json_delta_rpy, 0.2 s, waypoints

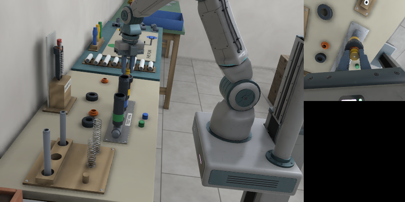R 459 -229 992, 0 0 -100, -87 -50 0, 22. Camera 389 1003 1469, -3 -90 -44, -99 -2 12

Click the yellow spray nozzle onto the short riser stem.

{"arm": {"position": {"x": -0.6, "y": -0.6, "z": 0.9}, "rotation": {"roll": 0.2, "pitch": 0.3, "yaw": 0.0}, "grip": 0.11}}
